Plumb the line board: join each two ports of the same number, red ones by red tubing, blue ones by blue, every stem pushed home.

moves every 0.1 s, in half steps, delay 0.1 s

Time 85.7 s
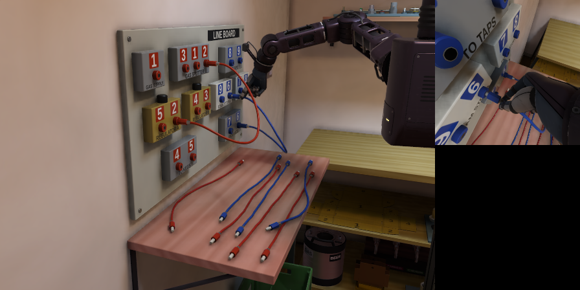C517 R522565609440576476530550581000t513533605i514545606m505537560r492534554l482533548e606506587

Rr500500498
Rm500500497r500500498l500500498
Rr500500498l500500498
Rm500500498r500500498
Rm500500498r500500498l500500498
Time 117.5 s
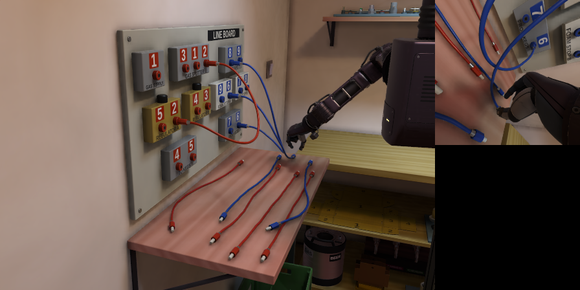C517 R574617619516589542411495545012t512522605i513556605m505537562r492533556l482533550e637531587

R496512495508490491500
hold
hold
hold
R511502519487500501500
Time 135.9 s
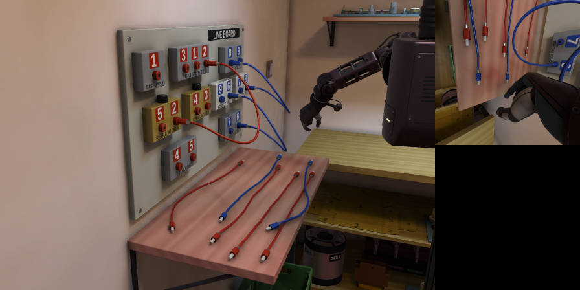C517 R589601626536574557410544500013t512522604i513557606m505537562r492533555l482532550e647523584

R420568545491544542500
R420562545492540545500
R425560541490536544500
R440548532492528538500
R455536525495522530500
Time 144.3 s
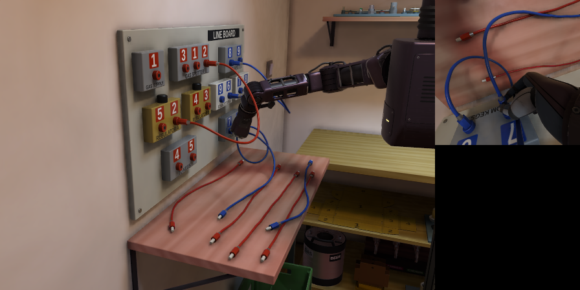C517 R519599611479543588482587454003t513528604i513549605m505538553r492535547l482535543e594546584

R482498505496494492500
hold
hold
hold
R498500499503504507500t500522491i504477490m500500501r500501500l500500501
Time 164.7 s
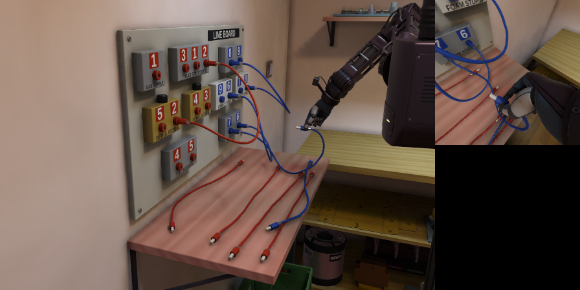C517 R577589599447579468500538592003t515527605i513550605m505538553r491537547l482535543e647501579

R490456563495520497500
R482462556495518497500e403436491
R473468547497516498500
R467470538498514499500
R469474532496514499500
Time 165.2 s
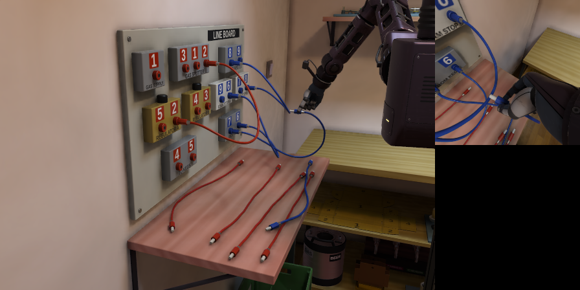C517 R573579615445579473516542590004t514527605i513550605m505538553r491537547l482535543e628485576

R466472533494514498500t500515495
R444466535494518498500t500516494i503484494
R415460537493524496500e451524520
R398462538493526496500t501519493i503481493e428526522
R395464539493526496500t502521491i503478490e416530521
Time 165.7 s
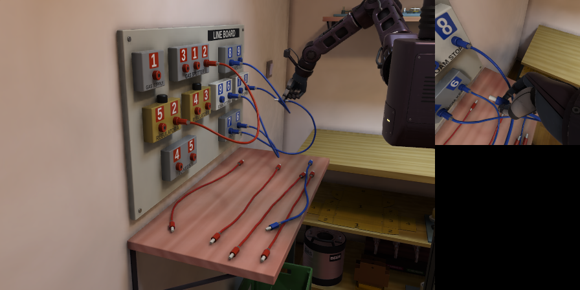C517 R558571625443579478531546583003t513528604i514550605m505538553r491537547l482535543e625490580

R401470537494524498500t503524490i502475488e409530514
R411476532494520498500t507526488i500474485e405530506
R426484525496514499500t510528486i503471483
R444490516497510501500t511529486
R471496507i505472484
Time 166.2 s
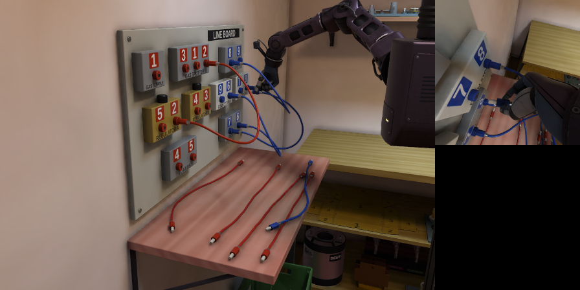C517 R535565634442580483546549573002t510528604i514549605m505538553r491537547l482535543e603497583

hold
Rt505527487i505475487
R502498497t501519493i503483493
Rt499514495i502487495
R499498497
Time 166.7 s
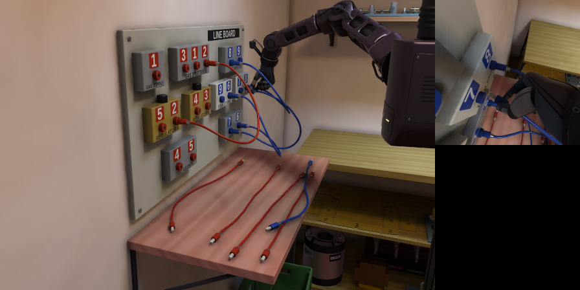C517 R533565635441579484547550573003t517528604i515549606m505538553r491537547l482535543e598499582

R501498498502496501500i500485494
R504498498502488504500i502485494
R505498496503480507500
R505498496503470509500
R504500498505464511500
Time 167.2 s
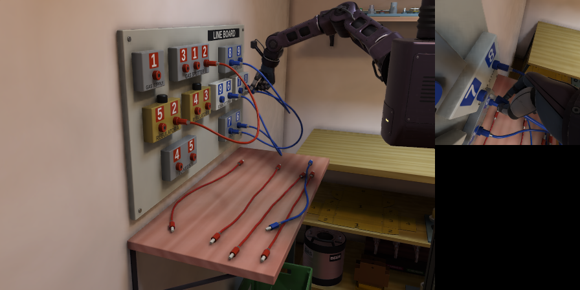C517 R533565635440578479538550578003t515528604i513550605m505538553r491537547l482535543e601500583

R500500500504468508500
R497500501503478507500
R498500499502488504500
R499498497t499514495
hold
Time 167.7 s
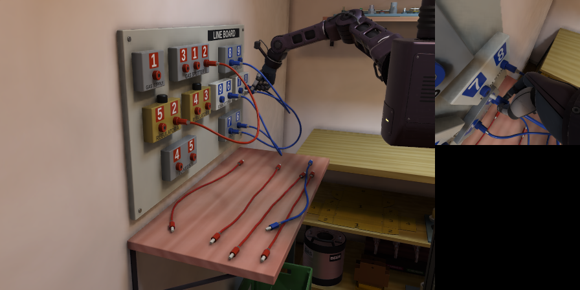C517 R533565636442575469518549585003t515528604i513550605m505538553r491537547l482535543e606505586

hold
hold
hold
R503500495
hold
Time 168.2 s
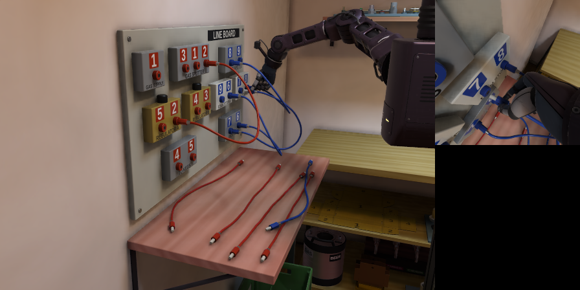C517 R533565635441575469518549585003t514528604i513550605m505538553r491537547l482535543e606505586

hold
hold
hold
R497496498496514492500
R492494497493526486500
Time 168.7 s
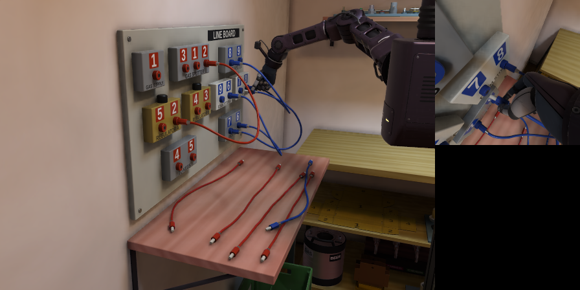C517 R533565635441575469519549585003t514528604i513550605m505538553r491537547l482535543e607505586

R491496496496520488500
R492498497
R496498499
R496498502
R493498500
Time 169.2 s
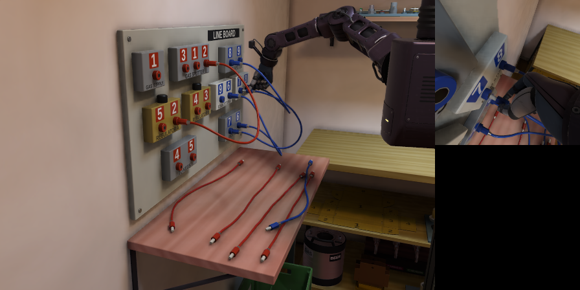C517 R531565636443578474532550581003t514528604i513550605m505538553r491537547l482535543e600503584

R491500499
R494498498t500513496
hold
Rt500515495i503483493
Rt501514496i503485494
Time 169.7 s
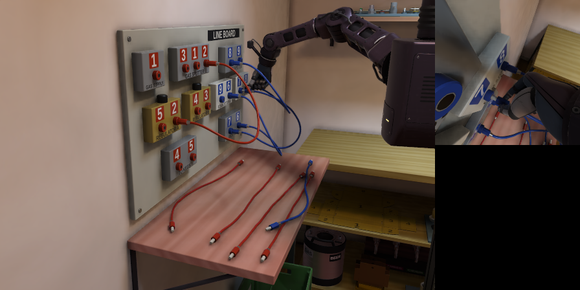C517 R530565636443578474532550581003t513528604i513550605m505538553r491537547l482535543e598504584

hold
Rt501515495i503484493
Rt501518493i503480491
R497498498t502522491i504477489
R494498498t503526488i505474486
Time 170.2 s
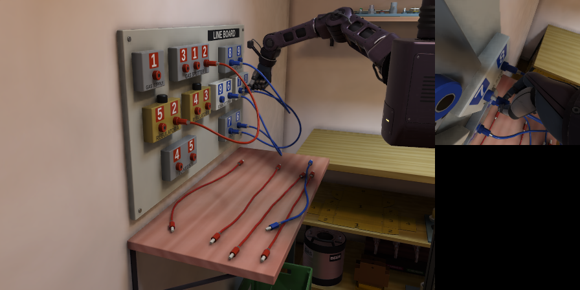C517 R530565637443578474532550581003t513528604i514550605m505538553r491537547l482535543e598504584

R488498499t503529487i506471484
R483500501t504531484i507468481
R480500501
Rt506531484
hold
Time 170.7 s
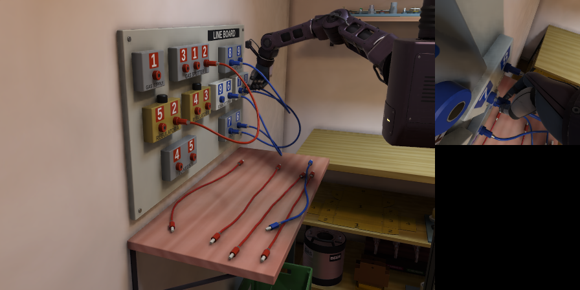C517 R528565638444578474532550581002t511529604i513550605m505538553r491537547l482535543e594505584

hold
hold
hold
hold
R496498495t504519492i504479491
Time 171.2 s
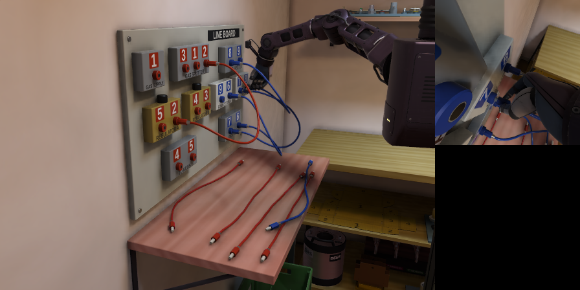C517 R528565638444578474532550581002t511529604i513550605m505538553r491537547l482535543e594505583

R502498494t501503499i501496499
R502500494t500498500i500502500
R502500494t499496500i499503500
R508500491
R515500488i500501500
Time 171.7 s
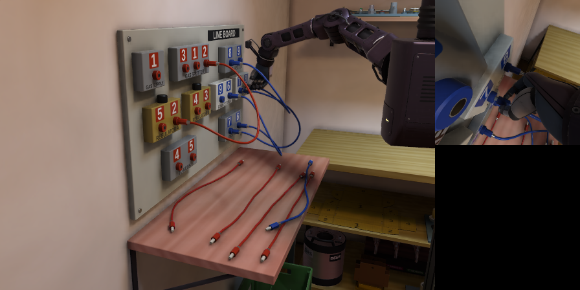C517 R528565637443578474531550581006t512526604i513553606m505538553r491537547l482535543e596505584

R520500487
R523500487i500500499
R517500489
Rt501499500m500500502r500500501l500500501
Rt501500500m500499506r500498505l500499503
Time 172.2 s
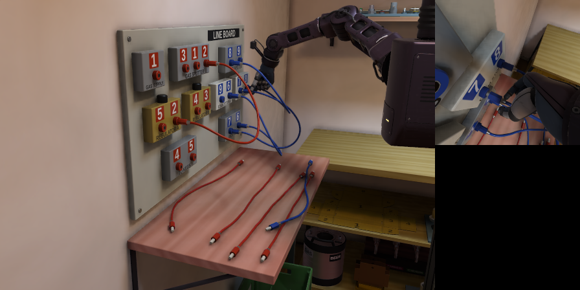C517 R533565635443578474531550581008t511525604i513554605m505538553r491537547l482535543e601503584

Rm500500505r500498504
Rt501504500i500497500m500500508r500498508l501498506
R502498497
Rt501504500
Rt500503500i500496500
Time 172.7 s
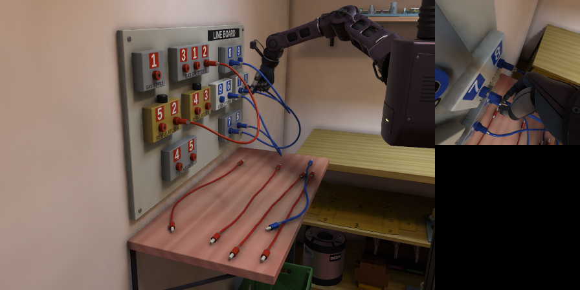C517 R533565635443578474531550581004t512528604i513552605m506537562r492534555l482533549e601503584

Rt500503500
Rt500503500i500496500
Rt500503500i500501500
Rt500501500i500499500
Rt501508497i502491497m500499499r500500499
Rt502513495i503484494m500500497r500500497l500500498
Rt501511496i502487495l501500498
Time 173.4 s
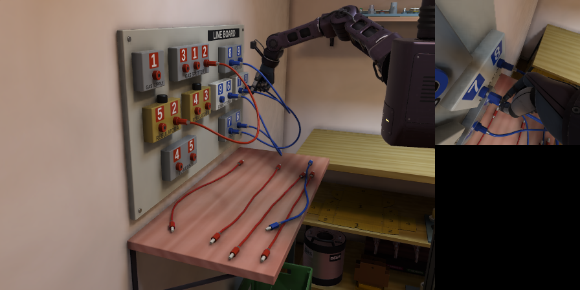C517 R533565635443578474531550581000t513531604i513550605m506537562r492534556l482533550e602503584

Rt501511496m500500497
Ri502488495m500500497r500500498l501500498
Rt501512496i502487495r500500498
R497498498m500500497r500500498l500500498
R487500501r500500498l500500498
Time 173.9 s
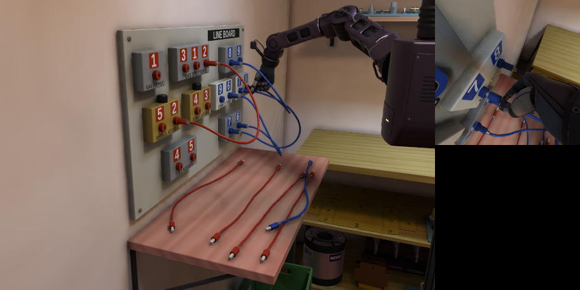C517 R533565635443578474531550581000t513532604i513548605m506537558r492534552l483533547e602503584

R476500503t502513495i503486494m500500498r500500498
R469500503t503516494i503483493m500500498r500500498l500500498
R465500503t505518492i504480491m500500498r500500498l500501498
R467500502t506520491i504478489m500500498r500501498
Rt507522490i505475488m500501498
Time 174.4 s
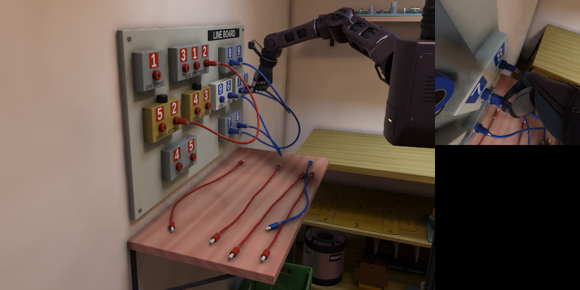C517 R531565636444579474532550580000t508533603i513549605m506537555r492534549l482533544e597505584

Ri505475487l500501499
Rr500501499
hold
hold
R467498500
R462496499
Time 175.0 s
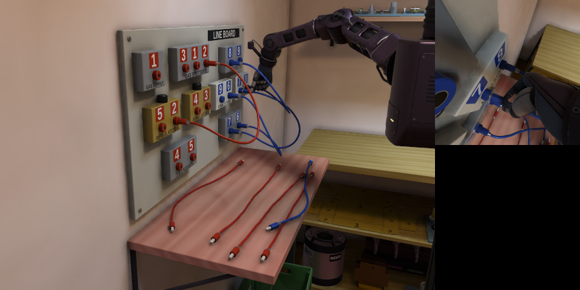C517 R531565636444579474533550580000t507534603i513549605m506538553r492535547l482535543e595505584

hold
hold
R461496498
R458494498
R458494498
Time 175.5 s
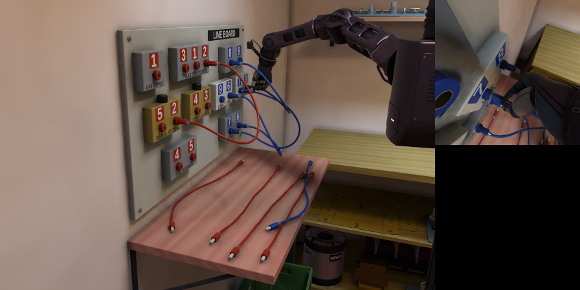C517 R531565636445579474534550580000t507535602i513551605m506538553r492535547l482535543e594505583

hold
hold
R457494496
R456492495
hold
hold
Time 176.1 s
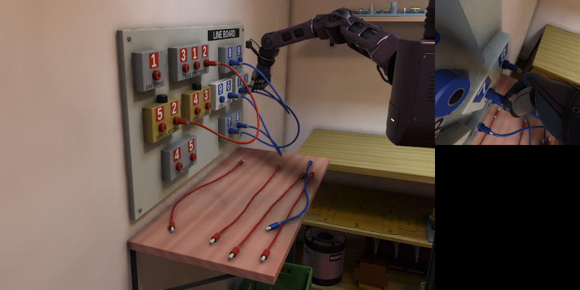C517 R529565635445579474534550580000t508536602i513552606m506538553r492535547l482535543e593505583

hold
hold
hold
R478498497
R489500498
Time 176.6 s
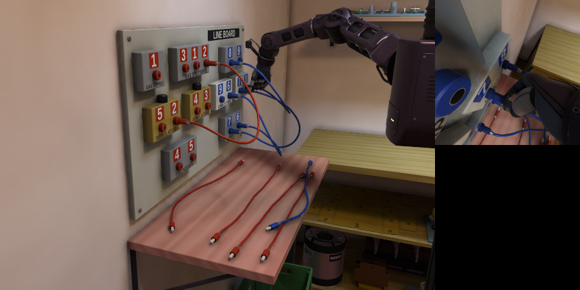C517 R529565635445579474534550580000t508536602i513552606m506538553r492535547l482535543e593505583

R501498496
R506496494
R506496494
hold
hold
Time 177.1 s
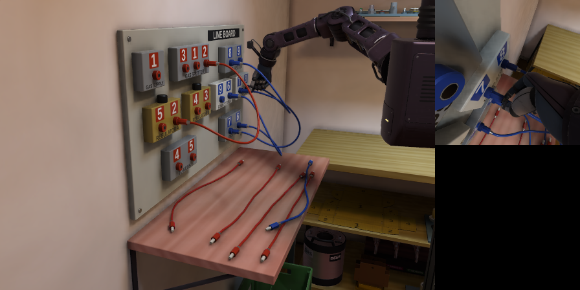C517 R530565635444578474532550581000t510536603i513550605m506538553r492535547l482535543e599503584

hold
hold
hold
Rt504519491i504475488r499501500
Rt503508496i502484494m500498503r500500502l500500501
Rt502494501i500499499m500499507r500499503l501499505
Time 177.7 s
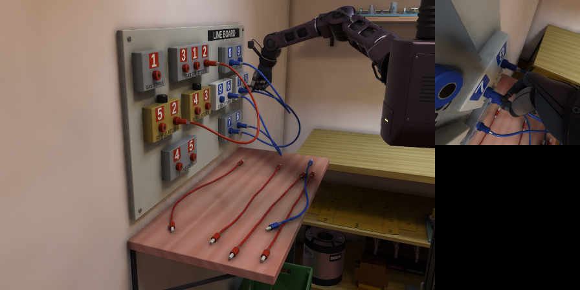C517 R530565635443578474532550581000t511536603i514550605m506538553r492535547l482535543e600503584

Rt501487502i499506500m500499506r500498507l501498505
Rt501486502i499507500r500499504l500499506
Ri499507500m499500502
Rt500496500i500503500m499500502r500500502l500500502
hold
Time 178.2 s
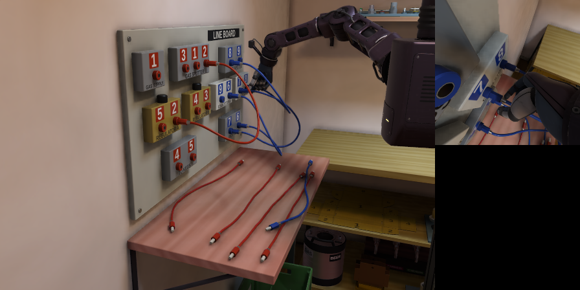C517 R531564635443578474531550581012t513522605i512557605m506537559r492534553l482533549e600503584

R503494499t500501500i500499500m500500502
R512482503r500500501
R524464504502496501500m500500502
R538446497505490503500m500500501e550478500
R547432483508484506500e575472499
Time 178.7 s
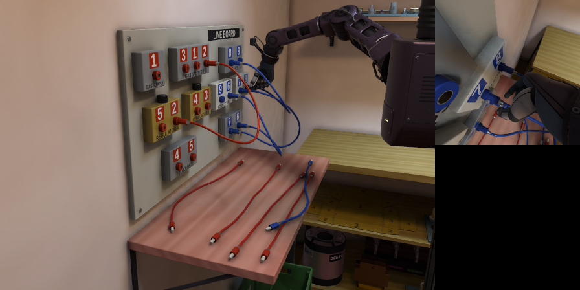C517 R533561636443578473531550581012t513522605i513557605m505536562r492534555l482533550e603502584

R553418468509478508500e592472496
R553408456511474509500
R549406451511472509500
R543416442512472508500
R535442422512472508500e579482475
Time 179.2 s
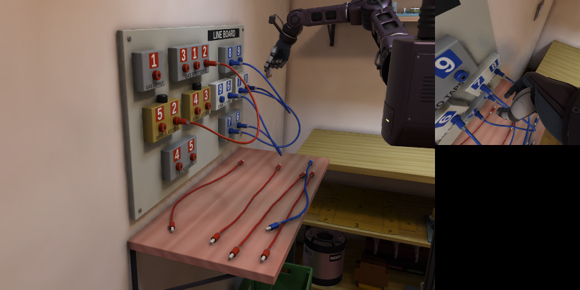C517 R545540628443576469510544589012t513522605i513557605m505536562r492534555l482533550e625495583

R524474403512470508500e576484472
R509508393513470509500
R497534392513470509500
R489552397512470511500
R485562404511468509500
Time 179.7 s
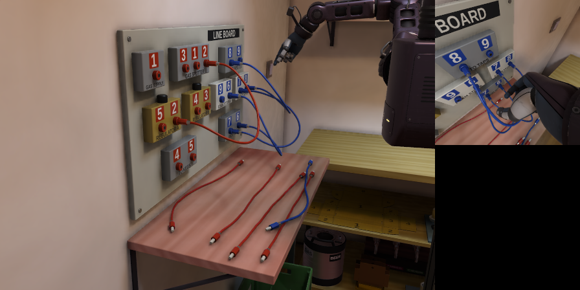C517 R550536605445576464484533593012t513522605i513557605m505536562r492534555l482533550e642492576

R483566407513468509500
R480568410513470509500
R480572410513470509500
R479574412512470508500
R478574414513470509500
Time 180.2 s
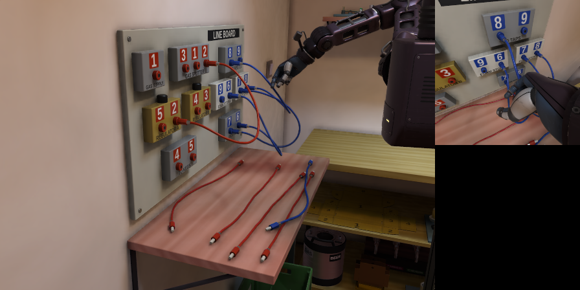C517 R547553581450576459457519588012t513522605i513557605m505536562r492534555l482533550e643495578

R477574415513470509500
R476574417514470507500
R476574417514472507500
R475576419514472507500
R476576417514474507500
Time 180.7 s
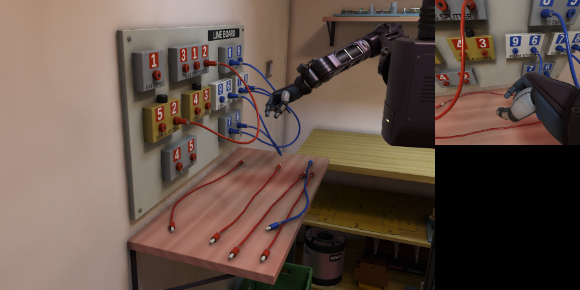C517 R541573559456578455434506575012t513522605i513557605m505536562r492534555l482533550e635517587

R476576417514474507500
R476576417513476506500
R476574417511478505500
R475574414512478503500
R475570414511480502500
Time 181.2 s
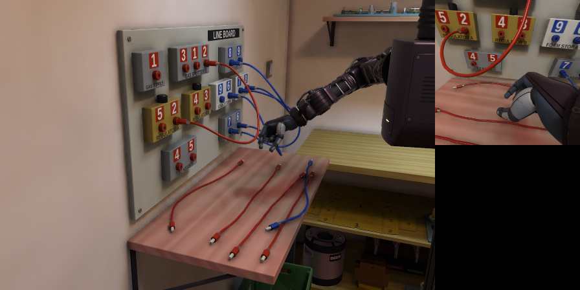C517 R535593538461580455419494558012t513522605i513557605m505536562r492534555l482533550e620545588

R475570411509482501500
R475568411509484501500
R476568410507484500500e448580449
R474564409506486499500e447572443
R473560407507490497500e447568436
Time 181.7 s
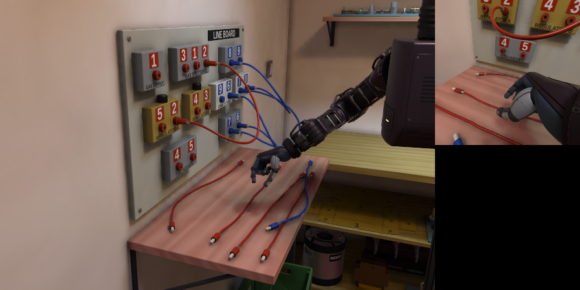C517 R529611516468584455411489544012t513522605i513557605m505536562r492534555l482533550e607570577

R472556405505492496500e448566427
R473546400503494495500e447558424
R470534396500498493500e443550416
R469518395498500492500e442540414
R466506396497502491500e442530411
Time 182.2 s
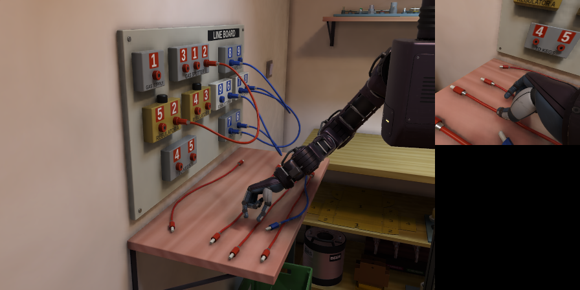C517 R522624491474586456408491537012t513522605i513557605m505536562r492534555l482533550e593586558

R465500407497504491500e444520417
R469502431497504491500
R475504457497504493500
R486502481
hold
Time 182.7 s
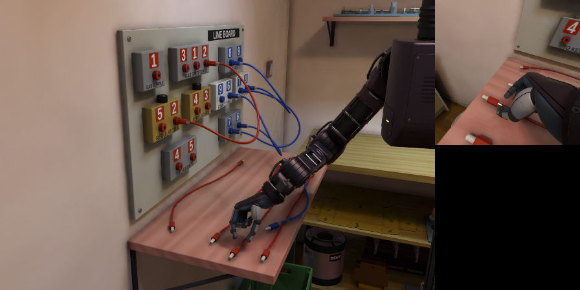C517 R514626470480587454408500540012t513522605i513557605m505536562r492534555l482533550e581591539

hold
hold
hold
R492512487500502500500
R484524477
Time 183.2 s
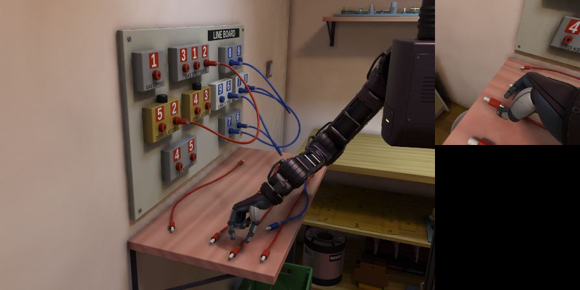C517 R513626470480587454408500540012t513522605i513557605m505536562r492534555l482533550e580591538

R484530477500502500500
R490528486
R497518493
hold
hold
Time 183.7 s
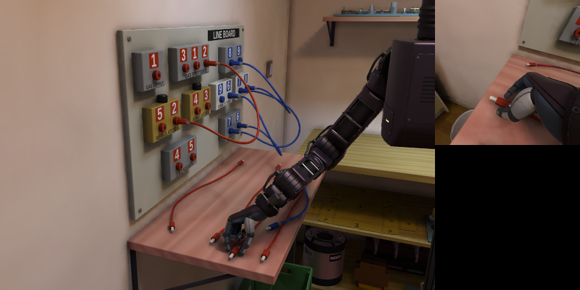C517 R510632466479586454409500541012t513522605i513557605m505536562r492534555l482533550e579593533

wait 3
R500502500
hold
R500502500
hold
hold
R498500499t498500499
R498498499
hold
hold
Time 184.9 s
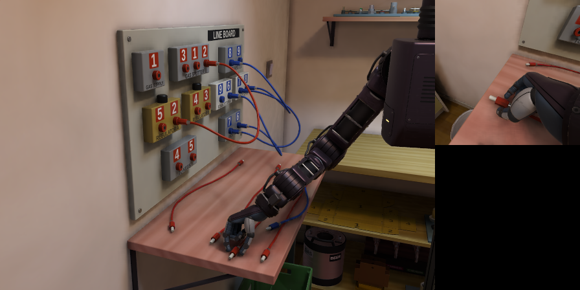C517 R510632467479587454409500542012t513522604i513557605m505536562r492534555l482533550e579593533

Rt500500501
Rt501500501
Rt501504501i500495500
Rt500505500
Rt500506500i500495500
Rt500506500i501495500
Rt500505500i500495500
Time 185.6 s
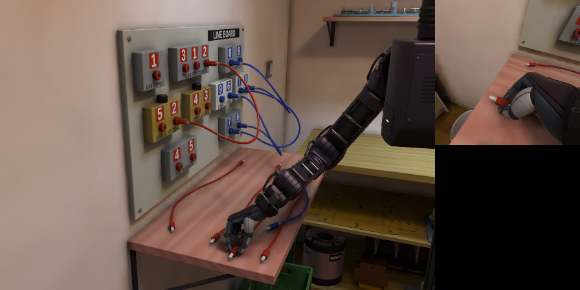C517 R510632467479586454409500542005t512527605i513553606m505536562r492534555l482533550e579593533

Rt501505498i501495498
R501500498t501514494i502486494m500500498r500500498l500500499
Rt503523490i505478490m500500497l500500498
Rt503525489i505477489r500500497l501500498
Rm500500497l501500498
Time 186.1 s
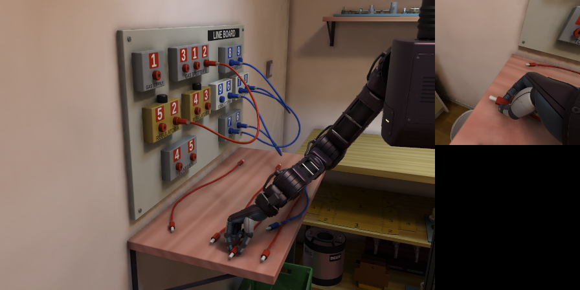C517 R510632467479586454409500542002t512529604i513550605m505537560r492534553l482533549e579593533

Rm500500497r500500498l501500498
Rr500500498
Rm500500497r500500498l500500498
R503498499498502499500
R510488507494504498500m500500498r500500498l500500498
R518476517486508496500m500500498r500501498
